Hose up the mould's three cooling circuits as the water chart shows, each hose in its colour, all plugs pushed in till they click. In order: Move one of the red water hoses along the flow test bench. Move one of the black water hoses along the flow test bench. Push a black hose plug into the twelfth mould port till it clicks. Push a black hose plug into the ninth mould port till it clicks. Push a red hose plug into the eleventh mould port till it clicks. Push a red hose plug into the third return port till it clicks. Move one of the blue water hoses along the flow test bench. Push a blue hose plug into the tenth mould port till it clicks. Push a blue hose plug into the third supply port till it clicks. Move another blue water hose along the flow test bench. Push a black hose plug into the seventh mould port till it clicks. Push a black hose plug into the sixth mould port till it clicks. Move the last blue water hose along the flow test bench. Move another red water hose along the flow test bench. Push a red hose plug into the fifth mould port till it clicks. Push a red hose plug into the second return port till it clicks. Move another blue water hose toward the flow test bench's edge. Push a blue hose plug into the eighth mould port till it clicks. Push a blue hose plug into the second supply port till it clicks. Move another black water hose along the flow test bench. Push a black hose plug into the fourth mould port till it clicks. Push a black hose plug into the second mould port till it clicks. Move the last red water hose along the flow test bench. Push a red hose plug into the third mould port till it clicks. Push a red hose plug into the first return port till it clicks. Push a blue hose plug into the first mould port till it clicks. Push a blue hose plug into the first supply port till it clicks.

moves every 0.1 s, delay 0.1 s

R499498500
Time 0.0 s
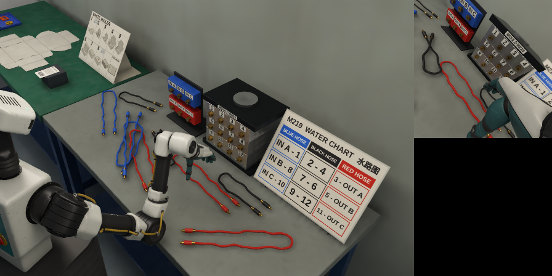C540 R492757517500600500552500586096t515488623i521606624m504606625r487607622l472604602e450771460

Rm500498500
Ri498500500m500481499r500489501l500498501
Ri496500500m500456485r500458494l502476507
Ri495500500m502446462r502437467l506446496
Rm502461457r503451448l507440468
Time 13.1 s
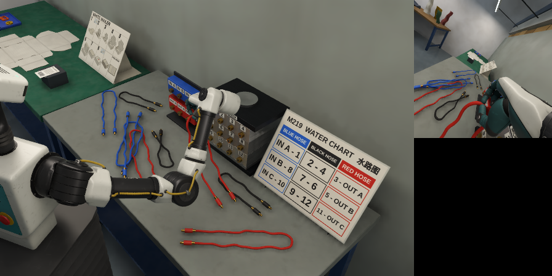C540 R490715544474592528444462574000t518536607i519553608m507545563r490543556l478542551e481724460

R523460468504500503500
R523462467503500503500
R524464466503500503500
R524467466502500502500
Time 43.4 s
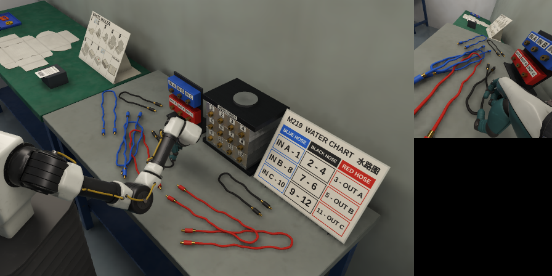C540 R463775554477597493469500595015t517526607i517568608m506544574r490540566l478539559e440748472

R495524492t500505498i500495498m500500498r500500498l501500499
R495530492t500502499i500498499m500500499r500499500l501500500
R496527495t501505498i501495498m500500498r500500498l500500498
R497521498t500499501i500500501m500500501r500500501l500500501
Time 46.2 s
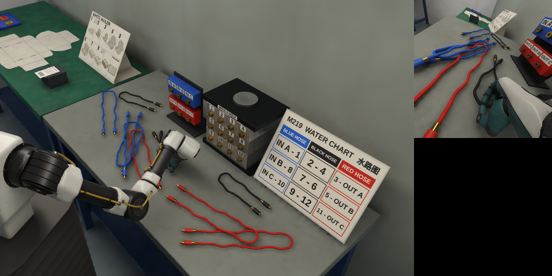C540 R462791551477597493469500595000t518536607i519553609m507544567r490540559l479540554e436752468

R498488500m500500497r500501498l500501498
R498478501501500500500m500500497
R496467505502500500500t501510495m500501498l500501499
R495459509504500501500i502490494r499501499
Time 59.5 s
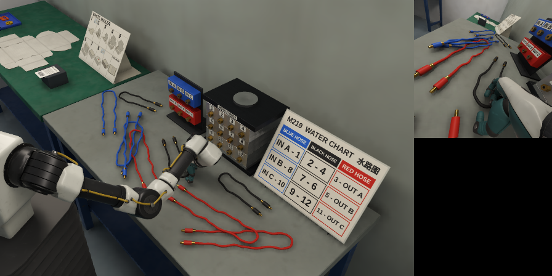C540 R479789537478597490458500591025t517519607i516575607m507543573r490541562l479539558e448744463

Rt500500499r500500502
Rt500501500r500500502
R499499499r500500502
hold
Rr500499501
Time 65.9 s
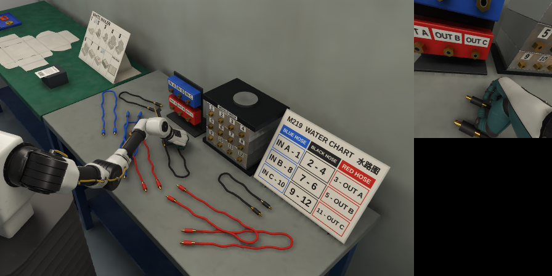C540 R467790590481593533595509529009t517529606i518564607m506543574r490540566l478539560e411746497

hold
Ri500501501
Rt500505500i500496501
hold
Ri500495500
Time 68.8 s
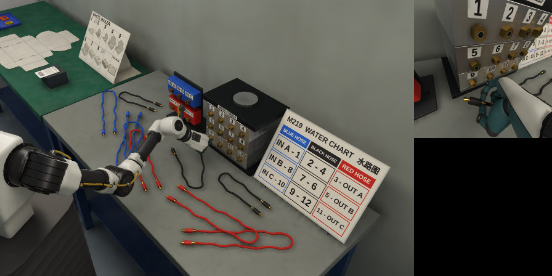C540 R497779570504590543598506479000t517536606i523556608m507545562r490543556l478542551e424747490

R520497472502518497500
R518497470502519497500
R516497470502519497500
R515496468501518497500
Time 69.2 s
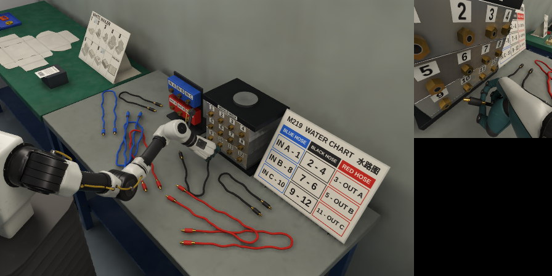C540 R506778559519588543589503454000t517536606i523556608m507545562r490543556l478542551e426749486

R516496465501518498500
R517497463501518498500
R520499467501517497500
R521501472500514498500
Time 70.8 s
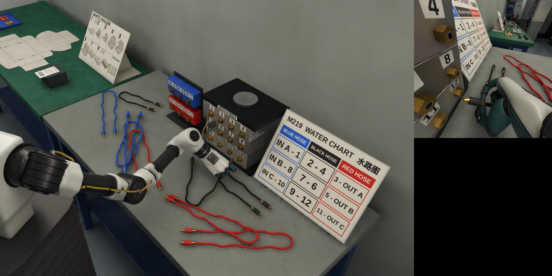C540 R523780538539586533565500424000t517536606i523556608m507545562r490543556l478542551e434746482

R505505497500507500500
R503503498500508500500
R502500500500506500500
R502499501500504500500
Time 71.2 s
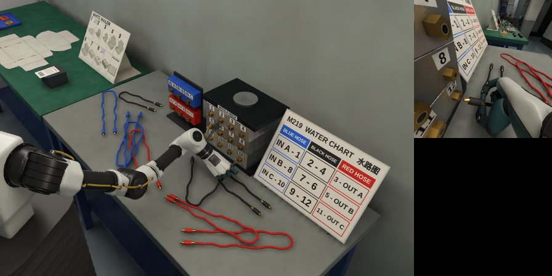C540 R526783537542586529557500418000t517536606i523556608m507545562r490543556l478542551e435742487

hold
hold
hold
hold
hold
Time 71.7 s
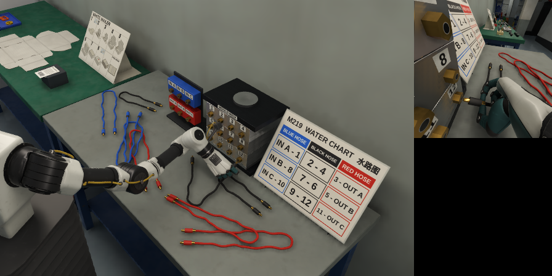C540 R526783538542586528555500417000t517536606i523556608m507545562r490543556l478542551e435741488

R500497500
R501496500
R502496501
R502496502
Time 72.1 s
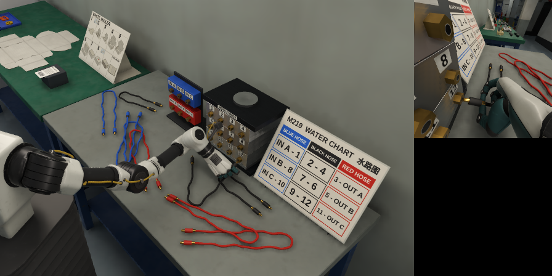C540 R527783538542586528555500417000t517536606i523556608m507545562r490543556l478542551e436739489

R502496503
R501496503t502509496
R501497502t502508496i497492495
Rt503510495i498490494
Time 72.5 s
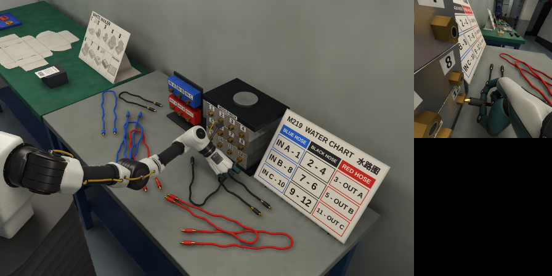C540 R528782539542586528555500416000t516536606i522556608m507545562r490543556l478542551e436737491

R499494502t503512494i499488492
R497491502t504514493i501486491
R496489503t504515492i499485490
R496488503t505516491i501483489
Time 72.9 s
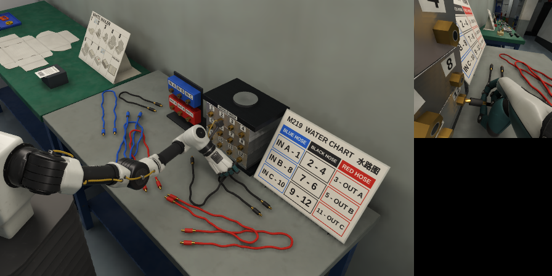C540 R527781539542586528555500416000t515537605i519556608m507545562r490543556l478542551e436738490

R497488503t505517490i503482488
R498489503
R499491503
hold
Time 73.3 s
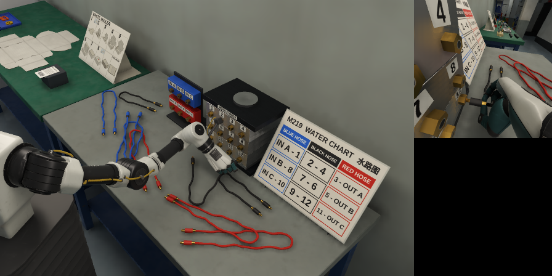C540 R527778540542587528555500416000t514537605i519556609m507545562r490543556l478542551e436737491

hold
hold
R499493502
R499491504
R500491506
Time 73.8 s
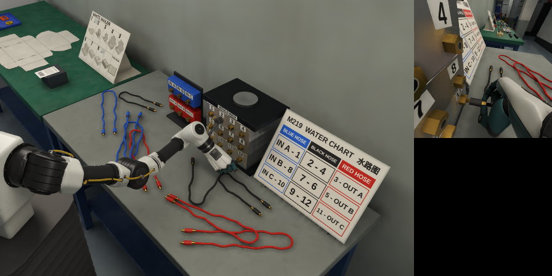C540 R527778540542587527555500416000t514537605i519556609m507545562r490543556l478542551e436737491

R502492509
R504493511
R505493512
R506493513
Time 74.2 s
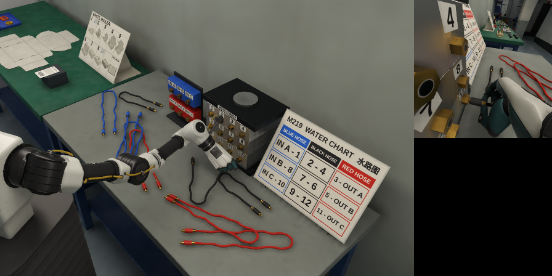C540 R527777542542587527554500416000t514538605i518557609m507545562r490543556l478542551e436732495

R505493512
R505492512
hold
R504493507
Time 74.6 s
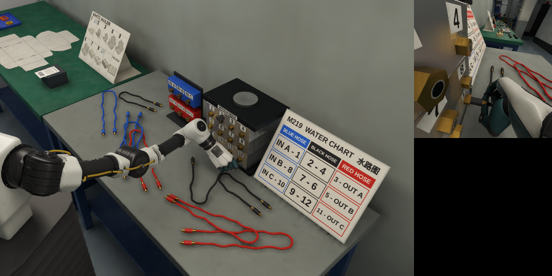C540 R528777543542587526554500416000t513539604i518558609m507545562r490543556l478542551e437729497

R502494503
R501494502
hold
hold
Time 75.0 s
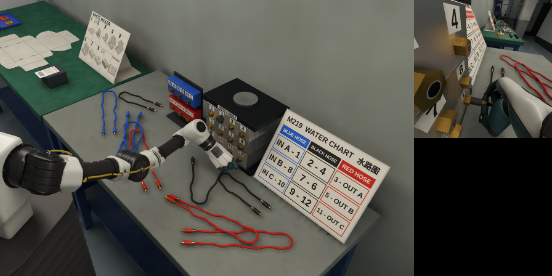C540 R528777542542587527554500416000t514539604i518558609m507545562r490543556l478542551e436733494

hold
R500496502t506514493i504482488m500500501r500500501
R499497500t505505497i502491493m500499505r500500503l501499503
Rt504495501i500503498m500497508r500496506l501498507
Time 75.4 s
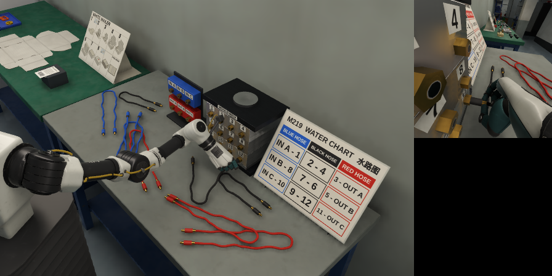C540 R528777542542586528555500416000t514538605i518557609m507545563r490543556l478542551e436734494

R498495500t503491502i499507498m500499507r500496507l500498505
R495486499t503490503i499507499m500500506r500498508
R491478498501498500500t504491504i499505500m500501505r500501506l500500502
R487476502500493501500t501498500i500501500m500500502r500501502
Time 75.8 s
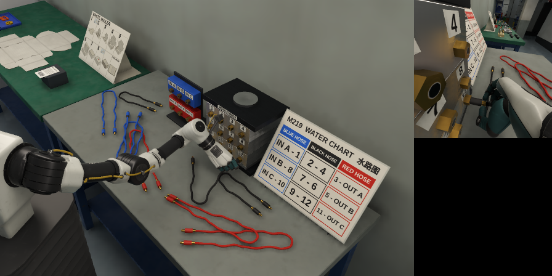C540 R527774543542586528555500417010t517529607i518564607m507543572r490539565l478539557e436737492

R484479508499487501500m500500501
R483486513498484501500t499502499i500499500l500500501
R483494515498483502500
R483498515498482502500
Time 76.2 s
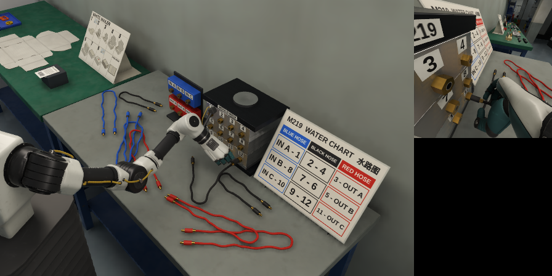C540 R520768547535587534570500428010t517529606i518565607m507543574r490540566l478540559e433742488

R481500512498482501500
R479500508498482501500
R478499505498482501500
R477498503498481501500
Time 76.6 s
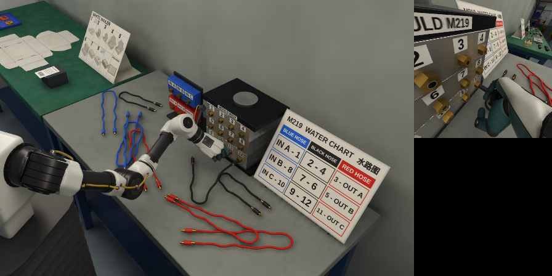C540 R512768552523589539586500449010t517529606i518565608m507543574r490540566l478540559e430748484

R476499501498482501500
R476499499498482501500
R475500497497482501500
R474501497497482500500
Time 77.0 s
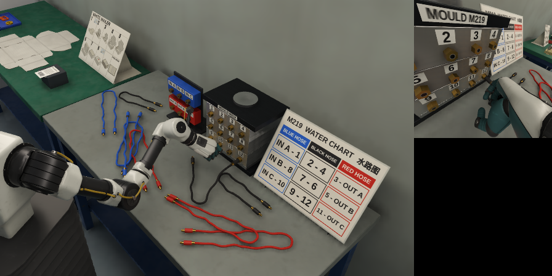C540 R502769552511591540596500474010t517529606i518565608m507543574r490540566l478540559e427754477

R473503497498482500500
R476505497498484501500
R479507497498487501500
R485509498499491500500
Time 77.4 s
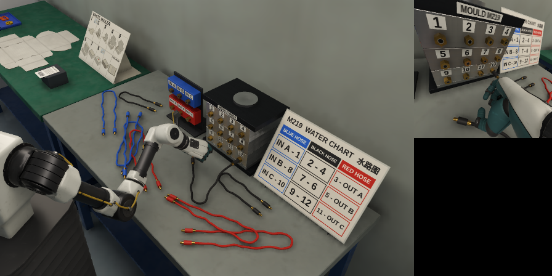C540 R492771551501592538600500497010t517529606i518565608m507543574r490540566l478540559e425759470

R490511499500495500500
R494508499500497500500
R496504499
hold
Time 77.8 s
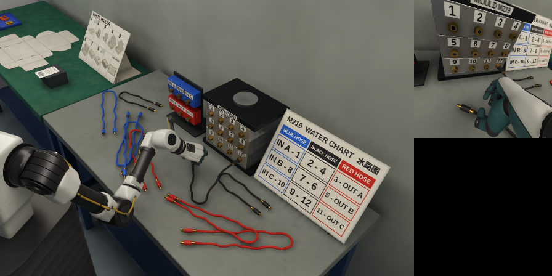C540 R488776551498593538600500505010t517529606i518565608m507543574r490540566l478540559e423760467

hold
R499498500
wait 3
R498511506
R497523513500499500500
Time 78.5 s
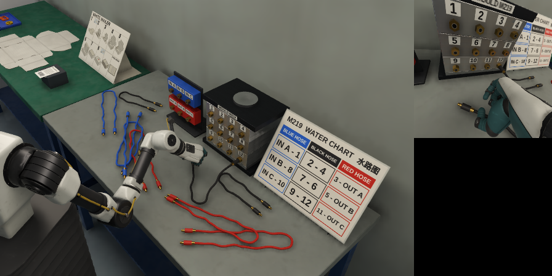C540 R488776551498593538600500505010t517529606i518565608m507543574r490540566l478540559e422760468

R496528514
R497525510500499499500
R498520505
R499513501
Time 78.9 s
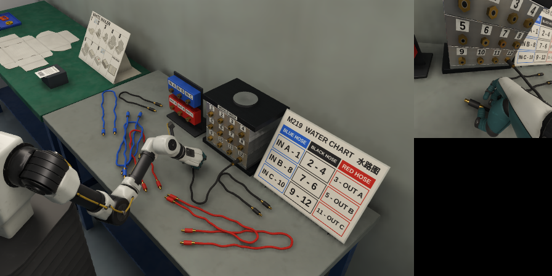C540 R487788556498593537600500507010t517529606i518565608m507543574r490540566l478540559e419761471

R499505499500500500500
hold
hold
R499499500t500499500
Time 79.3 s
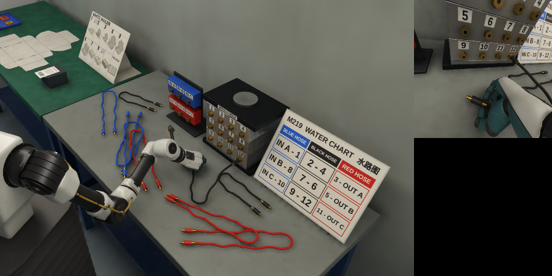C540 R487791556498593537600500507009t517530606i518565608m507543574r490540566l478540559e419761471

Rt500503500i500495500
hold
Rt500504500i501495500
Ri501495500
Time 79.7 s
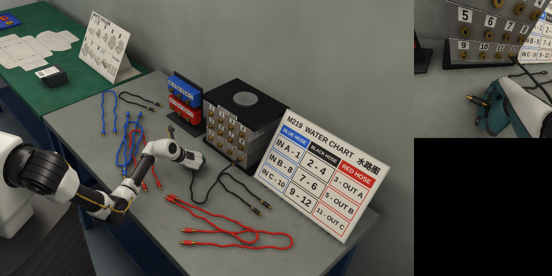C540 R487791556498593537600500507005t518532606i518560608m507543574r490540566l478540559e419761471

Rt500499500i500499500
Rt500505498i501494497m500500499r500500499l501500499
Rt501513494i502487493m500500497r500500497l501500498
Rt502515492i503485491l501500497
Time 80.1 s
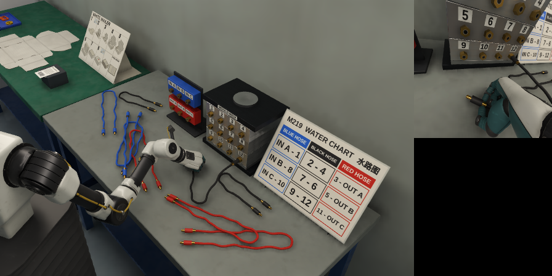C540 R487791556498593537600500507001t518534606i519557607m507543573r490540565l479540558e419761471

Rt501513493i502488493m500500497r500500497
Rt501509496i502492496m500500497r500500497l501500498
Rt500507497i499493497m500500497r500500497l500500498
Rm500500497r500500497l500500498
